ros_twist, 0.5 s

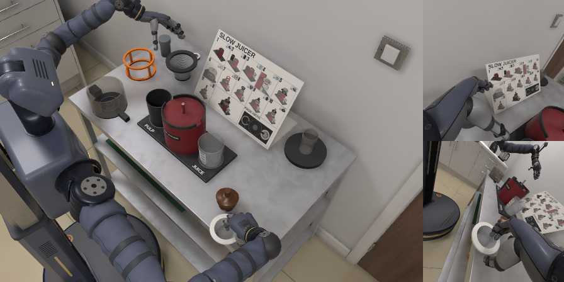R 392 -428 73, 2 13 -99, 13 98 13, 42, tips 15 18 125, 24 76 125, 6 75 125, -9 40 66, -22 39 59. L 598 257 290, 0 -64 -77, -100 0 0, 96, tips 15 12 123, 21 -106 124, 4 -106 125, -13 -107 122, -28 -104 102. Base. Camera 34 -786 1245, 35 48 -80, 81 -59 1

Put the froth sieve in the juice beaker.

right_twist: {linear: {x: -0.002, y: -0.002, z: -0.008}, angular: {x: 0.01, y: 0.00, z: 0.03}}
right_gripper: {position: 0.041}
right_thumb: {thumb_x: 0.000, thumb_y: 0.007, thumb_z: 0.000}
right_index: {index_x: 0.000, index_y: -0.004, index_z: 0.001}
right_middle: {middle_x: -0.001, middle_y: -0.006, middle_z: -0.001}
right_ring: {ring_x: 0.000, ring_y: 0.000, ring_z: 0.000}
right_little: {little_x: 0.000, little_y: 0.000, little_z: 0.000}
left_twist: {linear: {x: 0.000, y: 0.000, z: 0.000}, angular: {x: 0.00, y: 0.00, z: 0.00}}
left_gripper: {position: 0.096}
left_thumb: {thumb_x: 0.000, thumb_y: 0.000, thumb_z: 0.000}
left_index: {index_x: 0.000, index_y: 0.000, index_z: 0.000}
left_middle: {middle_x: 0.000, middle_y: 0.000, middle_z: 0.000}
left_ring: {ring_x: 0.000, ring_y: 0.000, ring_z: 0.000}
left_little: {little_x: 0.000, little_y: 0.000, little_z: 0.000}
cmd_vel: {linear: {x: 0.000, y: 0.000}, angular: {z: 0.000}}
